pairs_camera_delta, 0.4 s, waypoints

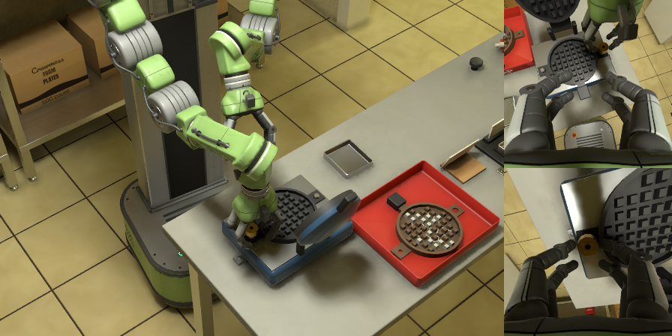R 7 148 1634, 0 68 73, 89 -34 31, 34, tips 18 -25 146, 18 25 146, -18 24 146, -18 -24 146. L -1 -35 1671, 19 97 16, -95 23 -21, 46, tips 18 31 147, 18 -31 147, -18 -31 147, -18 32 147. Base. Camera 1390, 0 -68 -73

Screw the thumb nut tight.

R: position x=+9 y=-10 z=+9 rotation rx=+0.0 ry=-37.8 rz=-40.5 grip=-1 thumb thumb_x=+1 thumb_y=+0 thumb_z=+0 index index_x=+0 index_y=-1 index_z=+0 middle middle_x=+0 middle_y=+0 middle_z=+0 ring ring_x=+0 ring_y=+0 ring_z=+0 | L: grip=-1 thumb thumb_x=+0 thumb_y=+1 thumb_z=+0 index index_x=+0 index_y=+0 index_z=+0 middle middle_x=+0 middle_y=+0 middle_z=+0 ring ring_x=+0 ring_y=+0 ring_z=+0 | base forward=+0 left=+0 turn_left=+0.0
